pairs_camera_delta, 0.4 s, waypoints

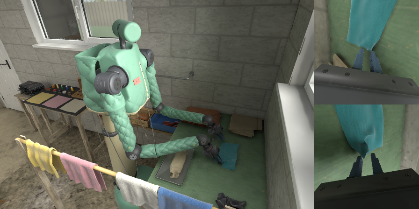R 451 414 1413, 62 76 19, 69 -41 -60, 24. L 542 286 1608, 62 76 19, -69 41 60, 18. Base. Camera 1974, -6 -85 -53

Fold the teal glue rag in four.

R: position x=-32 y=-12 z=-106 rotation rx=+6.5 ry=-8.2 rz=+12.4 | L: position x=-8 y=-30 z=-77 rotation rx=-3.1 ry=-26.7 rz=+7.5 | base forward=+0 left=+0 turn_left=+0.0
